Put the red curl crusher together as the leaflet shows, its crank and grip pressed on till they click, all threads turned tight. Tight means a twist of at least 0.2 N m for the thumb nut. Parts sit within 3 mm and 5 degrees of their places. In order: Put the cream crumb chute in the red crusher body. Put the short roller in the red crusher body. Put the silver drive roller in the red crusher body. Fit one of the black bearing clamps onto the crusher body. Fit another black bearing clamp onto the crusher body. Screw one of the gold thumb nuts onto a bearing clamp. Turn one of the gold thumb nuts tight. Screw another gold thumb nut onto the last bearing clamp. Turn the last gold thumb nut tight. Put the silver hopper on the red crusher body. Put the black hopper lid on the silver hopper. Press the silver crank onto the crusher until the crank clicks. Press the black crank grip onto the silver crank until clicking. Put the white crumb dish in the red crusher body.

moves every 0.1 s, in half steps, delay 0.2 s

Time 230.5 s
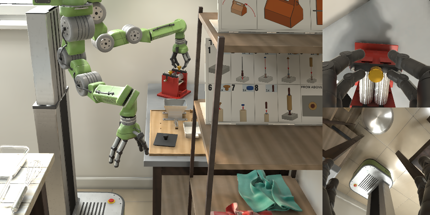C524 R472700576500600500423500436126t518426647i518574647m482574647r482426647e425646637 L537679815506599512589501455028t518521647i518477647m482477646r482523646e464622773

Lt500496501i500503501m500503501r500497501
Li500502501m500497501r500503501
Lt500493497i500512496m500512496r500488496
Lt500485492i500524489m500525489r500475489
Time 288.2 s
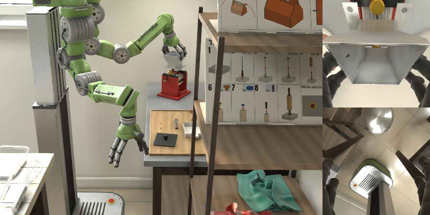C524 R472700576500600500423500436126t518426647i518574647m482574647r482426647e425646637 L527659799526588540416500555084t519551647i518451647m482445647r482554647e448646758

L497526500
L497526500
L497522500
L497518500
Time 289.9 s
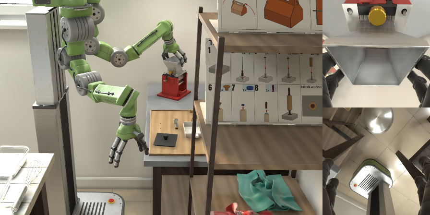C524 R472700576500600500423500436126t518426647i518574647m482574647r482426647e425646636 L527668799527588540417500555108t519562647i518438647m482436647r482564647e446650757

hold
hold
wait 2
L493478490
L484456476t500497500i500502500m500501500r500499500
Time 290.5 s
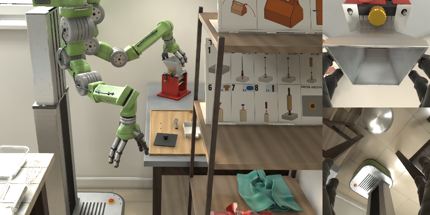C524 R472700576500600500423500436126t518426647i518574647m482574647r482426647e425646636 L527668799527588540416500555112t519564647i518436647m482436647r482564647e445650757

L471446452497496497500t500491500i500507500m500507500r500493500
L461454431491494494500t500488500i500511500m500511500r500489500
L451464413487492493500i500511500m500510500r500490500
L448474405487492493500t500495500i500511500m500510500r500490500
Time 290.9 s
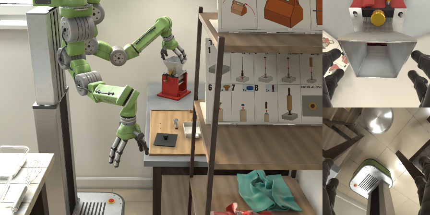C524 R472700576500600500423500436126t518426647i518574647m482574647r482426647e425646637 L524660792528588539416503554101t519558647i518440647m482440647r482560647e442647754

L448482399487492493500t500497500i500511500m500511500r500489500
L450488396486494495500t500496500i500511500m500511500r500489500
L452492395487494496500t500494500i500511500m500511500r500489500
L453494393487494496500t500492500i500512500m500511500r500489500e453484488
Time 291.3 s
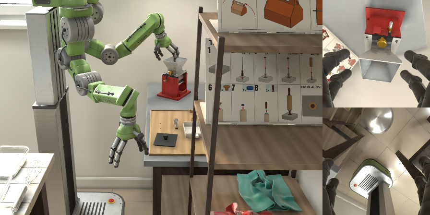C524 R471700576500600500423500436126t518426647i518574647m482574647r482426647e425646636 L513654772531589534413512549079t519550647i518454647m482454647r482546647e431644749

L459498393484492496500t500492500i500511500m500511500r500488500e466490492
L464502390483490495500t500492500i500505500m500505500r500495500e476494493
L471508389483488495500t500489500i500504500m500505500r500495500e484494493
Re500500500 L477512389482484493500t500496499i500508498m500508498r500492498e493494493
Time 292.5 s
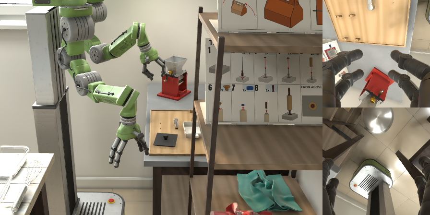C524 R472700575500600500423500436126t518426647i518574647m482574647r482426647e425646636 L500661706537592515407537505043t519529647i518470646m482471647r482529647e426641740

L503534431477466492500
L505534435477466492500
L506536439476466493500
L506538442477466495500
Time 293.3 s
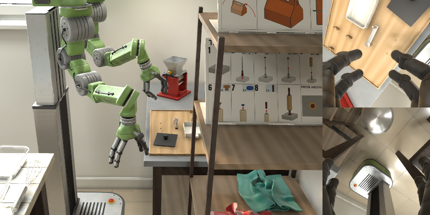C524 R472700575500600500423500436126t518426647i518574647m482574647r482426647e425646636 L502676678540592506421537451044t519530647i518470646m482471647r482530647e431644730

L506536450476466496500
L508536452477466498500
L508536452479466496500
L509538450477466498500
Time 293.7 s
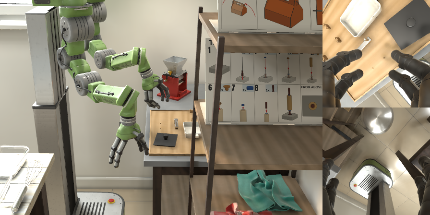C524 R472700575500600500423500436126t518426647i518574647m482574647r482426647e425646637 L504683668541591502437530428044t519530647i518470646m482470647r482530647e433645725

L509538450477466498500
L509538450477468498500
L508538449476468499500
L508536452476468499500
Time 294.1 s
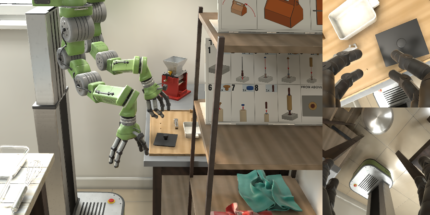C524 R472700575500600500423500436126t518426647i518574647m482574647r482426647e425646637 L506691657542591499457518412044t519530647i518470646m482470647r482530647e436645720

L506530459479472499500
L504526467484478499500
L502518477487484499500
L501512484492490500500
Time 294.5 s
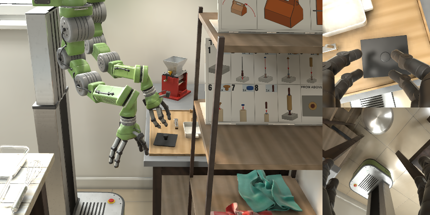C524 R472700575500600500423500436126t518426647i518574647m482574647r482426647e425646637 L508698647543590494477505403044t519530647i518470646m482470647r482530647e439645714

hold
L499500499499498499500
hold
hold
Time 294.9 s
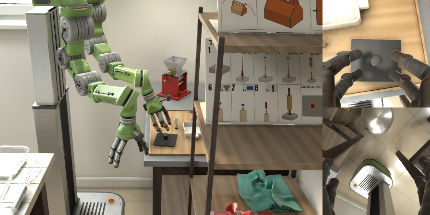C524 R472700575500600500423500436126t518426647i518574647m482574647r482426647e425646637 L509701644543590493483501401044t519530647i518470646m482470647r482530647e439645713

hold
hold
hold
L499496504
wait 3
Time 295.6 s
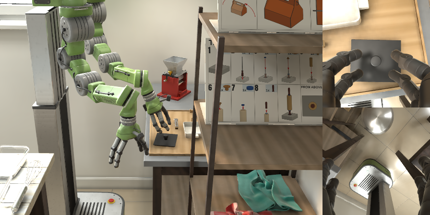C524 R472700575500600500423500436126t518426647i518574647m482574647r482426647e425646637 L509700644543590493483501401044t519530647i518470646m482470647r482530647e439645713

L506514500
L516530498
L518538498
L518534498
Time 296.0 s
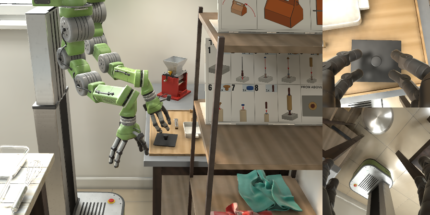C524 R472700576500600500423500436126t518426647i518574647m482574647r482426647e425646637 L510702644543590493484501401044t519530647i518470646m482470647r482530647e440645712

L514530500
L510524501
L504512501
L500504503
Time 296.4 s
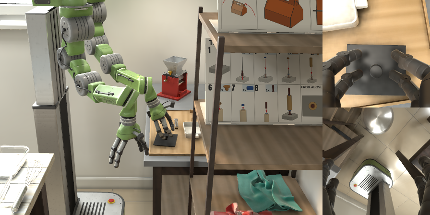C524 R472700575500600500423500436126t518426647i518574647m482574647r482426647e425646637 L514710643543590494484501401044t519530647i518470646m482470647r482530647e442646711

hold
hold
Lt500494500i500505500m500506500r500494500
Lt500489500i500511500m500511500r500489500
Lt500488500i500512500m500512500r500488500
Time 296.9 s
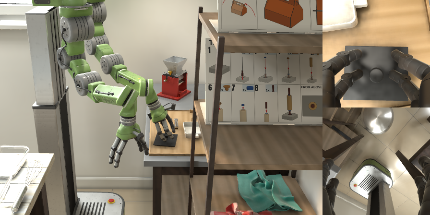C524 R472700575500600500423500436126t518426647i518574647m482574647r482426647e425646637 L514711644543590493483501401043t519530647i518470646m482471647r482529647e443646711

hold
Lt500495499i500507498m500508498r500492498
Lt500491496i500514495m500515494r500485494
Lt500486493i500521490m500523489r500476489
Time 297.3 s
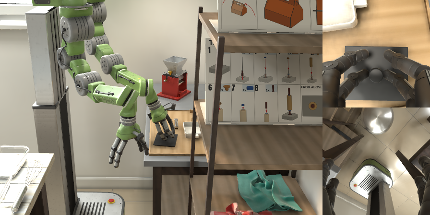C524 R472700575500600500423500436126t518426647i518574647m482574647r482426647e425646637 L514711644543590493483501401019t519517647i518482646m482481647r482519647e443646711

Lt500488494i500518492m500524489r500476489
Lt500493497i500509495
Lt500500501i500499501m500514495r500485495
Lt500507503i500490504m500504499r500496499
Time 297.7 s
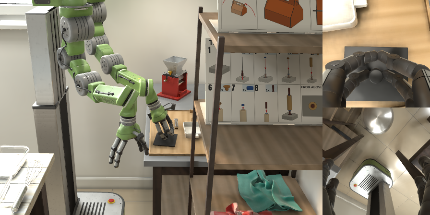C524 R472700575500600500423500436126t518426647i518574647m482574647r482426647e425646637 L514711644543590493483501401000t519508642i518496641m482483646r482517646e443646711

Lt500508503i500489504m500503499r500497499
Lt500503501i500495501m500507497r500492497
Lt500493497i500509496m500517493r500483493
Lt500487494i500518492m500524489r500476489
Li500515494
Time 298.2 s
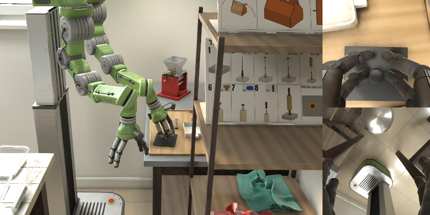C524 R472700575500600500423500436126t518426647i518574647m482574647r482426647e425646637 L514711644543590493483501401010t519513645i518488644m482482646r482518646e443646711

Lt500495498i500508496m500523490
Lt500501501i500499501m500514495r500485495
Lt500508503i500489504m500504499r500496499
Lt500508502i500488504m500503499r500497499
Lt500504501i500495502m500507498r500492498
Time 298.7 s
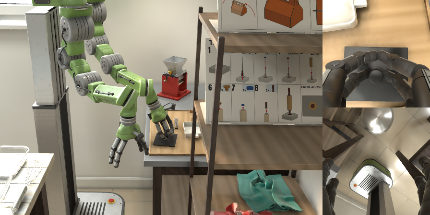C524 R472700575500600500423500436126t518426647i518574647m482574647r482426647e425646637 L514711644543590493483501401000t519509643i518495642m482483646r482517646e443646711

Lt500493497i500509496m500517493r500483493
Lt500487494i500519491m500524489r500476489
Lt500489496i500515493
Lt500494498i500508496m500523490
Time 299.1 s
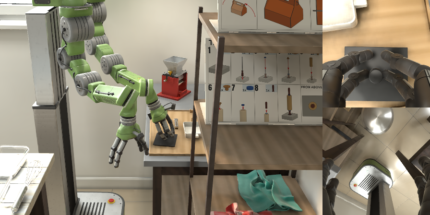C524 R472700575500600500423500436126t518426647i518574647m482574647r482426647e425646637 L514711644543590493483501401001t519510643i518492642m482483646r482517646e443646711

Lt500501501i500499501m500514495r500486495
Lt500508503i500489504m500504499r500496499
Lt500509503i500489504m500503499r500497499
Lt500504501i500495502m500508498r500493498
Lt500493497i500509496m500517493r500483493
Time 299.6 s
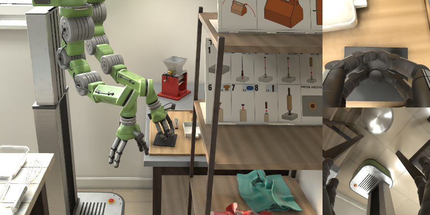C524 R472700575500600500423500436126t518426647i518574647m482574647r482426647e425646637 L514711644543590493483501401006t519512644i518490643m482482646r482518646e443646711

Lt500487494i500518492m500524489r500476489
hold
Lt500494498i500508496m500523490
Lt500501501i500499501m500514495r500486495
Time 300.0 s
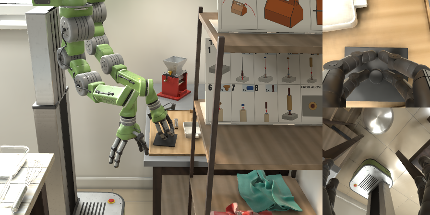C524 R472700575500600500423500436126t518426647i518574647m482574647r482426647e425646637 L514711644543590493483501401000t519507642i518496641m482483646r482517646e443646711

Lt500508503i500489504m500504499r500496499
Lt500508503i500488504m500503499r500497499
Lt500504501i500495502m500507498r500492498
Lt500493497i500509496m500517493r500483493
Lt500487494i500518492m500524489r500476489
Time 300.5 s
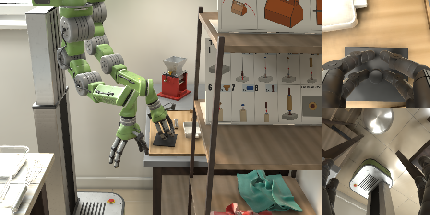C524 R472700575500600500423500436126t518426647i518574647m482574647r482426647e425646637 L514711644543590493483501401012t519515645i518486644m482482646r482518646e443646711

hold
Lt500494498i500509496m500523490r500477490
Lt500501501i500499501m500514495r500486495
Lt500508503i500489504m500504499r500496499
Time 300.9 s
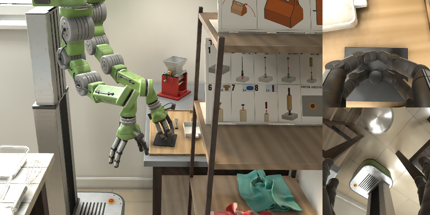C524 R472700575500600500423500436126t518426647i518574647m482574647r482426647e425646637 L514711644543590493483501401000t519507642i518496641m482483646r482517646e443646711

Lt500509503i500488504m500503499r500497499
Lt500504501i500495502m500507498r500493498
Lt500493497i500509496m500517493r500483493
Lt500487494i500518491m500524489r500476489
Lt500489496i500515493
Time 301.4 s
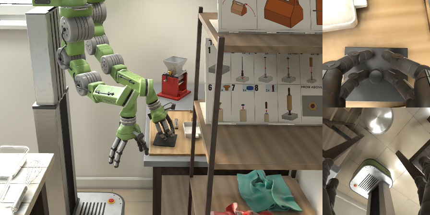C524 R472700575500600500423500436126t518426647i518574647m482574647r482426647e425646637 L514711644543590493483501401012t519515645i518487644m482482646r482517646e443646711

Lt500494498i500508497m500523490r500477490
Lt500501501i500499502m500514495r500486495
Lt500508503i500489504m500504499r500496499
Lt500509503i500489504m500503499r500497499
Lt500504501i500495502m500507498r500493498
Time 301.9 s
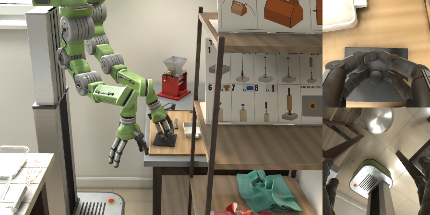C524 R472700575500600500423500436126t518426647i518574647m482574647r482426647e425646637 L514711644543590493483501401000t519509643i518494642m482483646r482517646e443646711

Lt500493497i500509496m500517493r500483493
Lt500486494i500518491m500524489r500476489
Li500515493
Lt500494498i500508496m500523490r500477490
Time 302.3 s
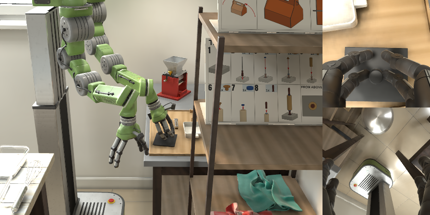C524 R472700575500600500423500436126t518426647i518574647m482574647r482426647e425646637 L514711644543590493483501401001t519510643i518492642m482483646r482517646e443646711

L497484503t500502501i500498501m500513495r500487495
L499460504t500509504i500488505m500503500r500497500
L506436517494502500500t500509503
L519426541487504499500t500503501i500496502m500507498r500493498
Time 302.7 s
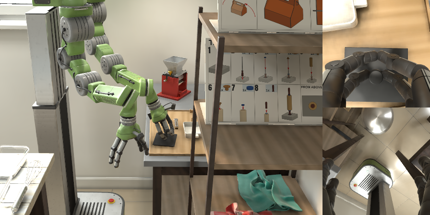C524 R472700575500600500423500436126t518426647i518574647m482574647r482426647e425646637 L514709644543590493483500401000t519509643i518494641m482483646r482517646e442645711

L531420563484504496500t500493497i500510496m500517493r500483493e491512555
L538422576484504496500t500487494i500519491m500524489r500476489
L541424581486504495500t500489495
L544426581490506493500i500508496
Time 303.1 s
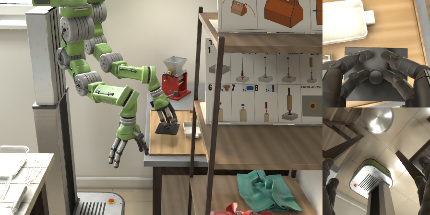C524 R472700575500600500423500436126t518426647i518574647m482574647r482426647e425646637 L519694652545588484481492402002t519510643i518492643m482483646r482517646e440647722

L544430581494506492500t500501501i500499501m500514495r500486495
L544430581496504493500t500508503i500489504m500504499r500496499
L544430584497504492500t500509503i500488504m500503499r500497499
L541432587501504490500t500504501i500495502m500507497r500493497
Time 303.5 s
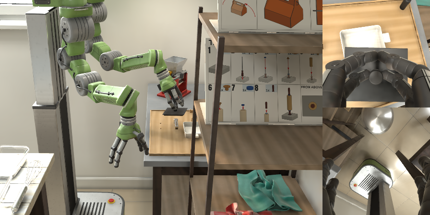C524 R472700576500600500423500436126t518426647i518574647m482574647r482426647e425646636 L528679668548585476476486404000t519509643i518495642m482483646r482517646e440646730

L538438590504502490500t500493497i500509496m500517493r500483493
L537444594507502490500t500487494i500518492m500524489r500476489
L533452599508500491500t500489496
L530460604511500491500t500494498i500508496
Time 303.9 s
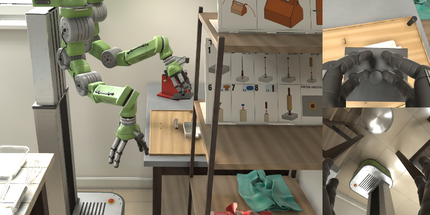C524 R472700576500600500423500436126t518426647i518574647m482574647r482426647e425646636 L537666686553581475473488404002t519510643i518492642m482483646r482517646e442644736

L524470607513500493500t500501501i500499501m500514495r500486495
L520476611514500494500t500508503i500489504m500504499r500496499
L516478613514500497500t500509503i500488504m500503499r500497499
L512480614516500498500t500504501i500495502m500507498r500493498
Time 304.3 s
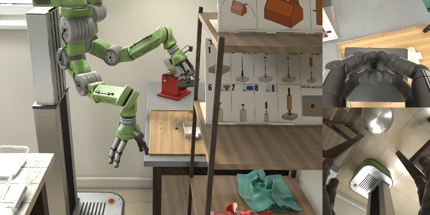C524 R472700575500600500423500436126t518426647i518574647m482574647r482426647e425646636 L544659707557580481472497404000t519509643i518495642m482483646r482517646e442643741

L505482613514502500500t500493497i500509496m500517493r500483493
L500482615516502501500t500487494i500518492m500524489r500476489
L495482615514502503500t500489495
L488484613511504505500t500494498i500508497
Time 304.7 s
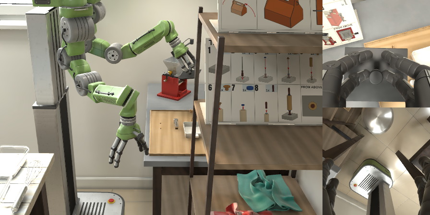C524 R472700576500600500423500436126t518426647i518574647m482574647r482426647e425646636 L547655730558581488471507405002t519510643i518492642m482483646r482517646e443641746

L482486613510506507500t500501501i500499501m500514495r500486495
L476488614509506508500t500508503i500489504m500504499r500496499
L472490612504508510500t500508503i500488504m500503499r500497499
L466492612502512513500t500503501i500495502m500507498r500493498
